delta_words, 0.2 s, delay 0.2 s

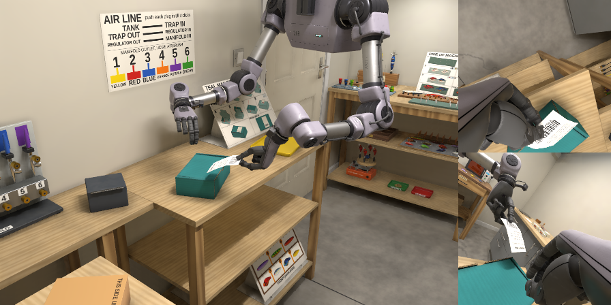R -129 484 1289, 13 91 -40, 25 -42 -87, 2, tips 16 41 122, 21 58 124, 5 58 123, -11 40 65, -27 37 59. L 35 485 1127, -88 26 40, -24 -97 10, 0, tips 15 -43 124, 21 -54 126, 5 -53 125, -12 -42 56, -28 -40 51. Base. Camera 638, 0 38 93, 100 0 0

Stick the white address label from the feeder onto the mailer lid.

R left 4 down 2 near 3 tipleft 1 close 2t499495502i500500501m500500502r500499501l500500500 L left 28 away 95 tipnear 1 ccw 1t503486495i499509497m500505498r500499499l500499500 B500500500
